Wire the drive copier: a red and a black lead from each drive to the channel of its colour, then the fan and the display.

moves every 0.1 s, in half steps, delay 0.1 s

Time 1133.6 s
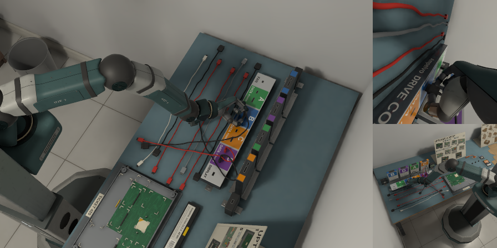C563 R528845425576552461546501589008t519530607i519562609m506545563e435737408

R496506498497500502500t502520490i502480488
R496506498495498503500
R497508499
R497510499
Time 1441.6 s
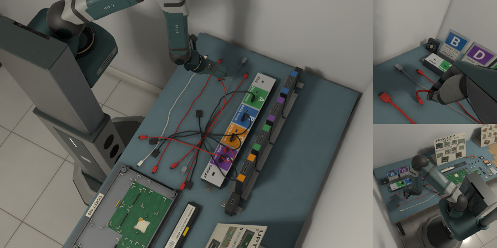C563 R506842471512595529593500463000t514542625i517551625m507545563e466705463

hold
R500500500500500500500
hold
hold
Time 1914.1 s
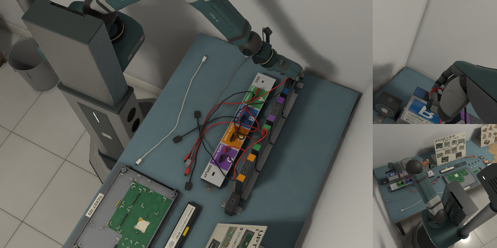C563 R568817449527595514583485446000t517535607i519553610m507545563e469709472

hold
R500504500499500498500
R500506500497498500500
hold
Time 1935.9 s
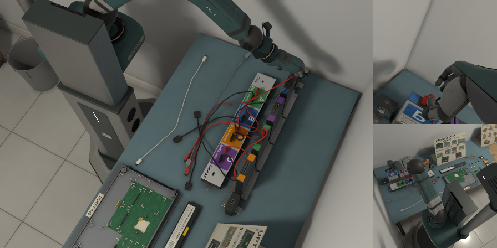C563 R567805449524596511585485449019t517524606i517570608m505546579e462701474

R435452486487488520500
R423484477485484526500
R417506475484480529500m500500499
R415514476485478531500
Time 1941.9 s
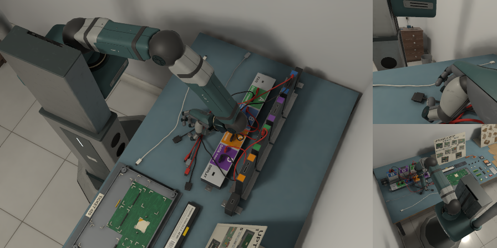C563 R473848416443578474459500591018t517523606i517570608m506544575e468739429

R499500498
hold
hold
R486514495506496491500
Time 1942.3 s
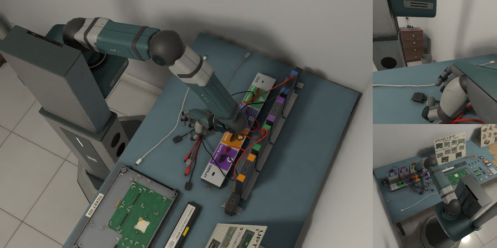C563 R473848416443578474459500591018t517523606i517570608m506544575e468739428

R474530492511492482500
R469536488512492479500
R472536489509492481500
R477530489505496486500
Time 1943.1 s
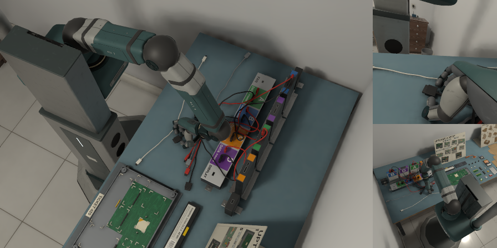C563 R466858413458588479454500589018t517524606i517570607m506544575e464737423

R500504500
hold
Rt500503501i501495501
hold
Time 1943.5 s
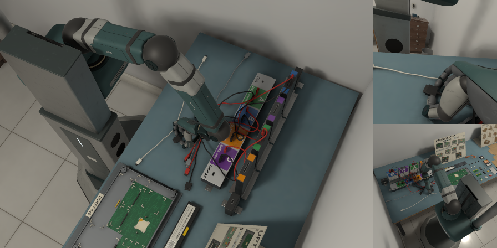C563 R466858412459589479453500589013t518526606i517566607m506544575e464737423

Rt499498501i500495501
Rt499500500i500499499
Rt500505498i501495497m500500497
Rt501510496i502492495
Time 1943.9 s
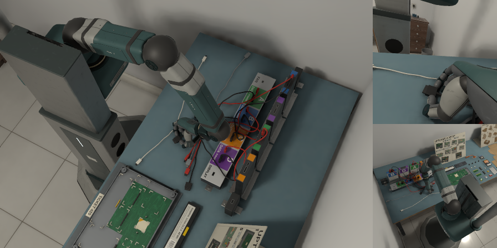C563 R466858413459589479453499589011t518527606i518563608m506544575e464737423

Rt501511496i502491495m500500497
Rt500510496i502489495m500500497
Rt500510496m500500497
Ri501488495m500500497
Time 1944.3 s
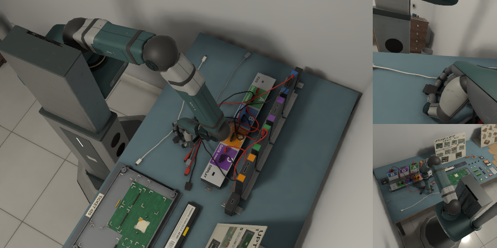C563 R466858412459589479453500589009t519529606i519563607m506544571e464738423

Rm500500497
hold
Rm500500497
hold
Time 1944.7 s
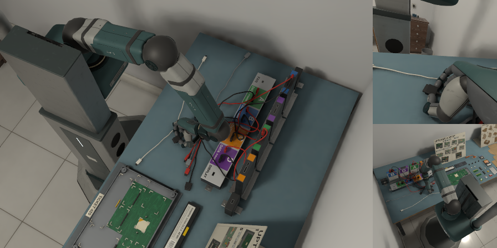C563 R466858412459589479453499588009t519529606i518563608m506544566e464738423

Rm500500497
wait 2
R501486502m500501498
R504466502
R504442502t499508496i502489495
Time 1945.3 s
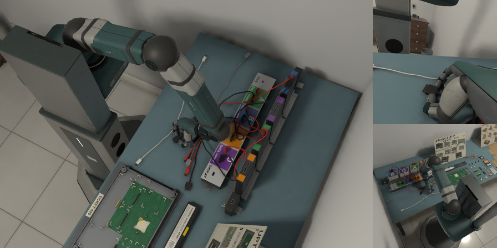C563 R466856412459589479453499588009t519529606i518563608m506545563e464735424

R504424502498500501500t499504498i502493497
R507408502t499503498i501494497
R511404504494502499500t499504498i501493497
R517422510484508499500t499505497i501492496
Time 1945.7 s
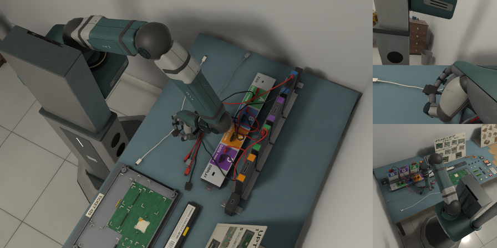C563 R467839413459588478453501588009t518530607i518563608m506545562e458721428

R525448514474516499500t500506497i502491496
R531472515470520497500t500507496i502490495
R534488515469522495500t500506497i502491496
R532498516471522494500t500503498i501494497
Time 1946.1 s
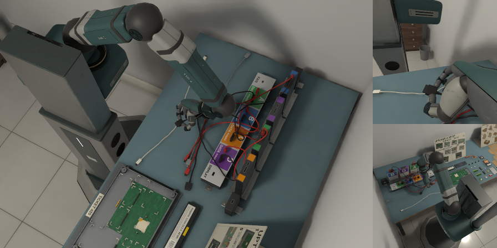C563 R473829415457584466464519591009t518530606i518563608m506545562e456714434

R533502518472522493500
R533502521473522490500
R533502521474524489500
R533500521474526489500
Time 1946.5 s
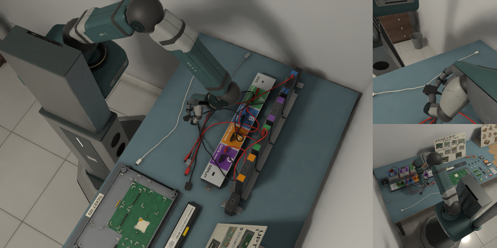C563 R480829420455578456481539590009t518530606i518563608m506545562e457712439

R534500522476526488500
R535500524478526487500
R536500525479526485500
R536500525481528484500
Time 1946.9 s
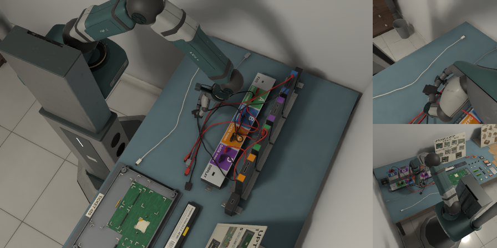C563 R487829425453574452502555583009t518530606i518563608m506545562e457711444

R536498528481528484500
R535498531484528485500
R537498533485530484500
R538496534487530482500
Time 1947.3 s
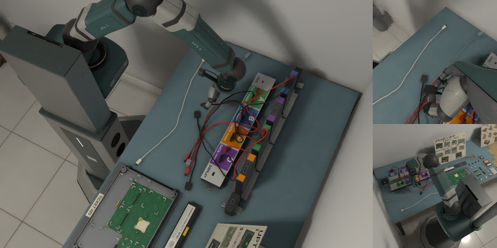C563 R495829432451573453526564573009t518530606i518563608m506545562e457709449

R539496536489530481500
R539494539490530480500
R539494539491530482500
R537494540494530482500
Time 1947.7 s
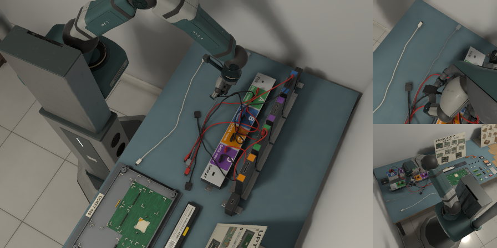C563 R504828440451576458549564559009t518530606i518563608m506545562e456707454

R539492543496532481500
R539490546497532480500
R539490546499532478500
R537490547502530479500
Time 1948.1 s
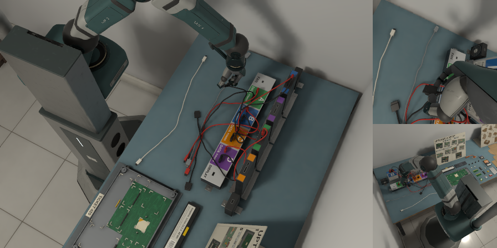C563 R512826450453582467570557543009t518530606i518563608m506545562e455705459

R540488550502530479500
R538484551505530479500
R534484549506528481500
R521490532505518486500
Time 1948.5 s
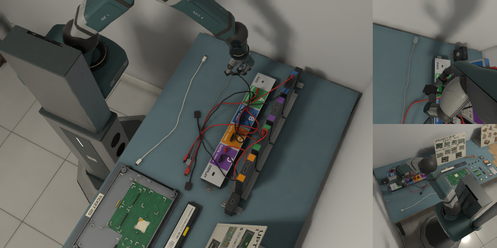C563 R520824461460589479585545526009t518530606i518563608m506545562e453703463

hold
R501500502
hold
hold
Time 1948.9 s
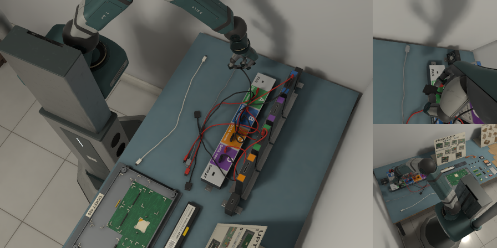C563 R522823464463591483589541522009t518530606i518563608m506545562e453703463

B496500500
B489500500
B481500500
B473500500
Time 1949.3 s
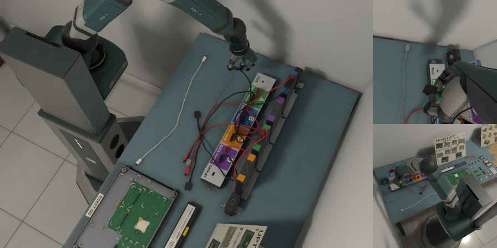C563 R521823460462591483588541523009t518530606i518563608m506545562e451703460

B465500500
B458500500
B452500500
B447500500
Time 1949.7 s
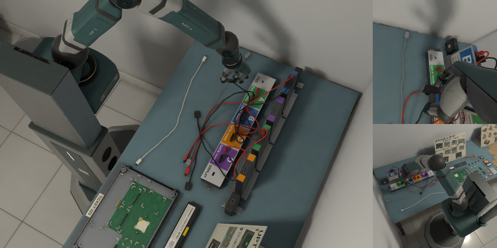C563 R513823445463591483588541523009t518530606i518563608m506545562e443703444

B441500500
B436500500
B433500500
B431500500
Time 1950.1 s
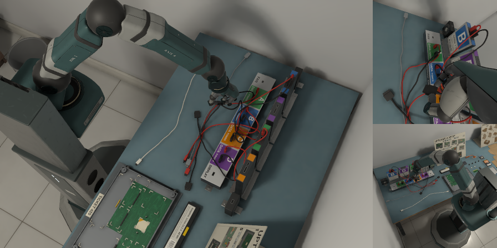C563 R501823421463591483589541523009t518530606i518563608m506545562e431703421

B429500500
B427500500
B427500500
B428500500
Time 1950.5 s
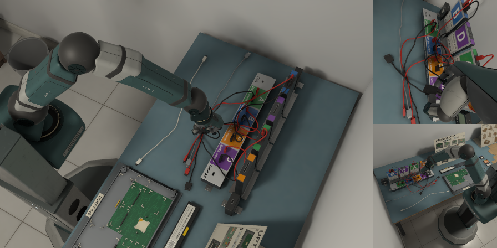C563 R487823393463591483589541523009t518530606i518563608m506545562e417703393

B430500500
B433500500
B436500500
B440500500
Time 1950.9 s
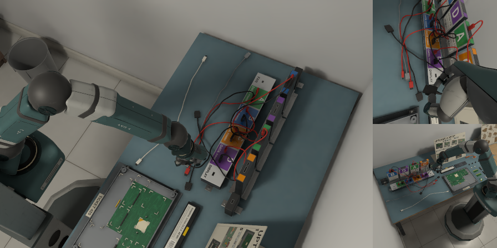C563 R473823367463591483589541523009t518530606i518563608m506545562e404703367

B445500500
Rt500504498i500492497 B452500500
Rt501505498i501492497 B458500500
Rt500506497i501491496 B465500500
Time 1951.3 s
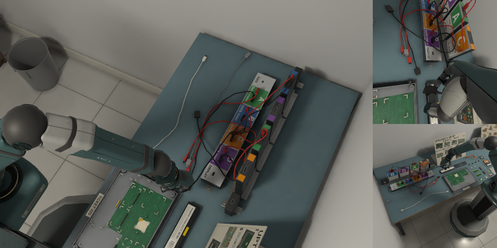C563 R464823349463591483588541523009t517530606i518563609m506545562e394703348

Rt501508497i502489495 B472500500
Rt500505498i501492497 B480500500
B488500500
hold
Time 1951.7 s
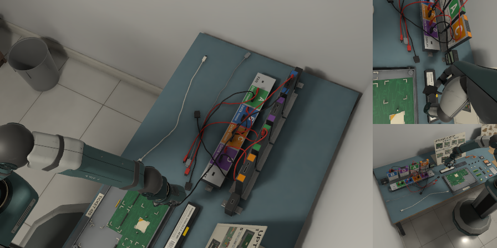C563 R459823340463591483589541523009t517530607i518563609m506545562e390703340

hold
R507498502500502500500 B500500500
R538492514504512492500
R571486525506522485500
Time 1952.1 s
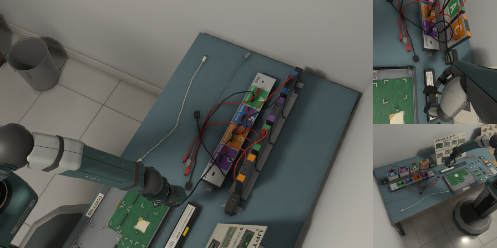C563 R463822341464592485590539520009t517530607i518563609m506545562e391704340

R588484535510526483500
R590482538511526482500t501506497i502491496
R587478537511526482500t501508497i502490495
R586476539513526480500t501509496i502489494
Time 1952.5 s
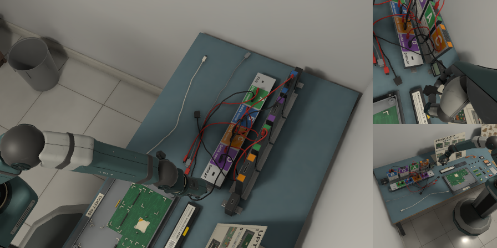C563 R482818349474596498596526504009t518530607i518563609m506545562e396709343

R585478544516526481500t501510496i502488494
R583482545516524481500t501511495i503487493
R581484545517524483500t501512495i503486493
R578486545519524481500
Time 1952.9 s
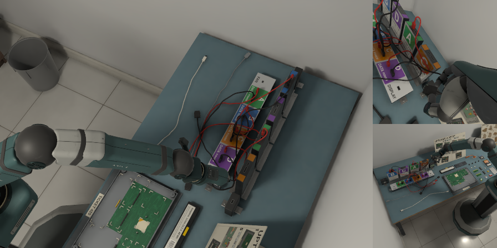C563 R500814359487598513598514489009t518530607i519563609m506545562e401716346

R574490547520524480500
R571492549521524482500
R568496549523522483500
R566498548523522483500
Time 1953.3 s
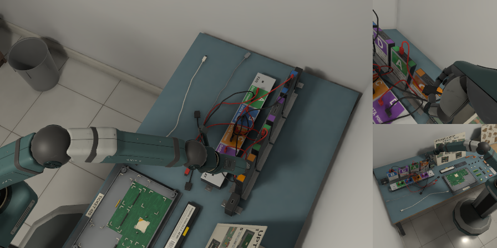C563 R516812370503596529596505473009t518530607i519562609m506545562e406725349

R561500549524520482500
R556504548524518482500
R544516539520516487500
R531528529516512491500
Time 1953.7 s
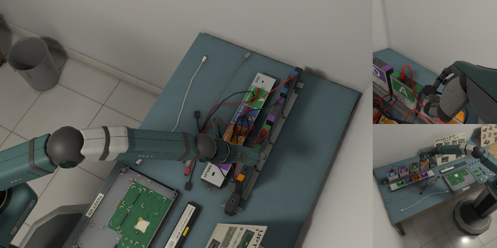C563 R529813380517589543592501461009t518530607i519562609m506545562e411735353

R517534517508506494500
R505532506503502498500t501510495i501488494
R500518500t501507497i500491496
R499506498t501505497i500493496
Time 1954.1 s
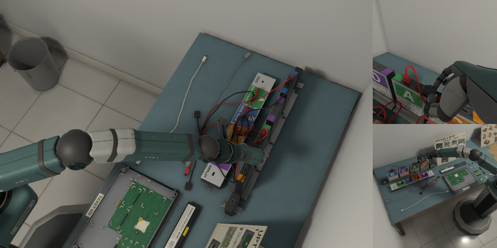C563 R531819382521586546591501458009t518530607i518563609m506545562e413741354

hold
hold
hold
hold
hold
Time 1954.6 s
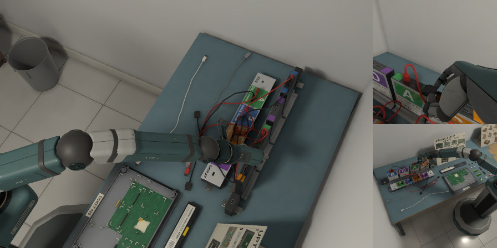C563 R531820382521586546591500458009t519529607i518563609m506545562e413741354

R499506498506506495500i501493497
R499512498514512492500t499503498i501494498m500500501
R499512498517514490500i501495498m500500502
R500508500517512490500t499502498m500499503
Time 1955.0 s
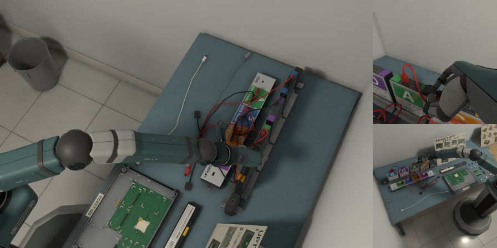C563 R531821382528581551588500452009t519529607i518563609m506545563e412740354

R500506500514510492500m500499503
R500506500512508493500t499502499m500499503
R500508500
R501508502
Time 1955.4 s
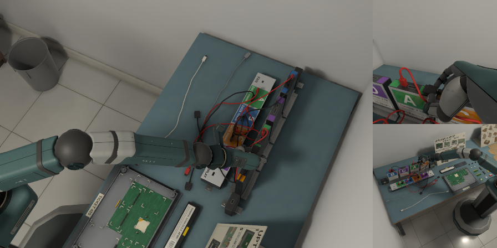C563 R531821382535575556585499447008t519529607i518563609m506544567e412739354

R501510502500500500500m500500501
R500512503i501496499m500500501
hold
Rm500500501
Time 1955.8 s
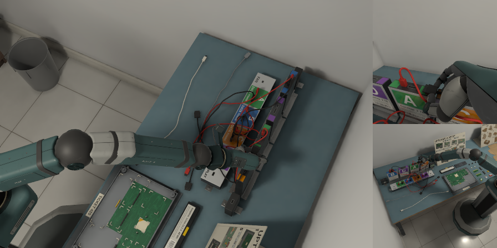C563 R532821382536575556585499447008t519529606i518563608m506544568e412740354

Rt499501499i500496499m500500502
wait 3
R501508502t499504499i501494498
R501506502t499507498i501491497m500500499
R500504503t500509496i502489495m500500497
R500502503
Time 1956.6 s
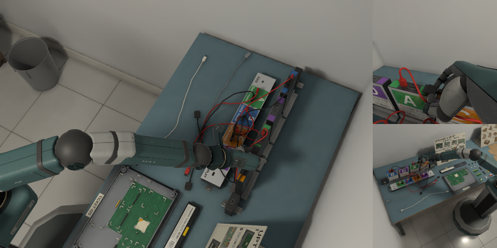C563 R532821382536575556585499447008t518529607i518562608m506544568e412739354

Rt500509496m500500497
Rm500500497
hold
hold
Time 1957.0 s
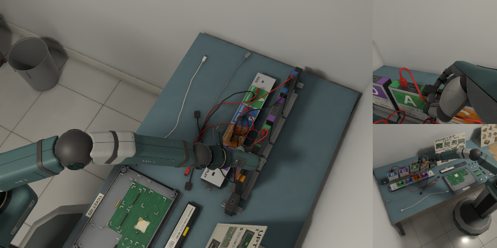C563 R532821382536575556585499447008t519529607i518562608m506544564e412739354

R500486503m500501499
R495466504
R481446501494496499500t500508497i502490496
R466438501489490498500t499505498i501493497m500501499
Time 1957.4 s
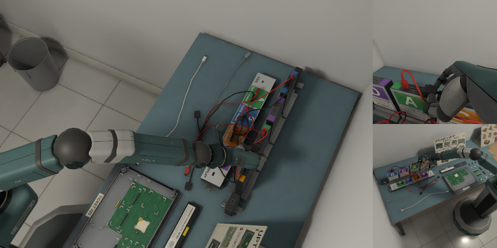C563 R531817383535575556585499448009t519529607i518562609m506544563e410734354

R449440495482484496500
R437448489474480495500
R432454486471478494500
R432462486471478494500t500506497i501492496
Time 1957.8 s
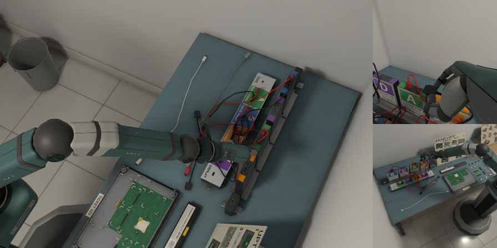C563 R519805380532582548590489459009t518529607i518562609m506545562e401717352

R440472487469478495500t501507496i502491495
R450478490469478495500t501508496i502490495
R462484493471478494500t500509496i502489495
R472490496471478494500t500508496i502490495
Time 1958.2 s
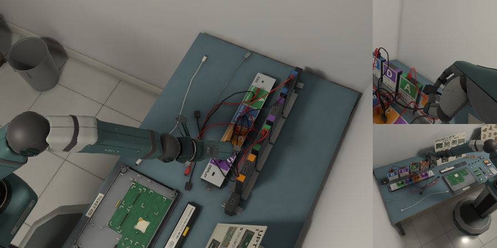C563 R507800377529589534595477478009t519529607i518562609m506545562e393707351

R480496497469478495500t499505497i501492496
R489498498471478494500t500504498i501494497
R493500498471478494500m500500501
R497500500471478494500
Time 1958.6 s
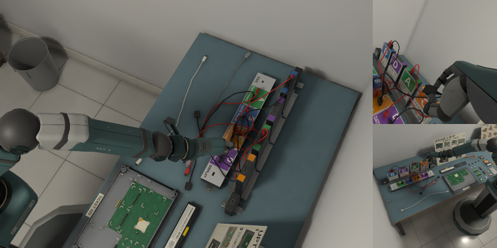C563 R503799376529594518596470499009t518529607i518562609m506545562e391705351

R499498498471478494500
R499498498471478494500
R499498498471478494500
R500498497471478494500
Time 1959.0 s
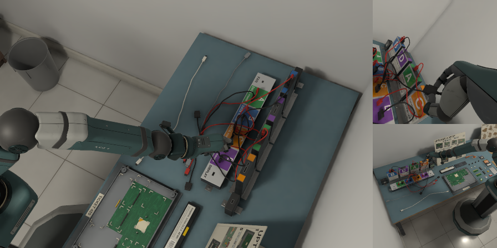C563 R503799374532595502593469521009t518529607i518563609m506545563e391705351

R500498497471480494500
R500498497472480493500
R502498499472478493500
R502496499470478493500
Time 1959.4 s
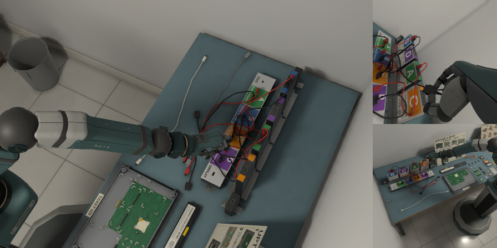C563 R503798373537592488586471542009t518529607i518563609m506545563e391705352

R502496496470478493500
R505496496471480494500
R509498498471480494500
R516500501470480493500
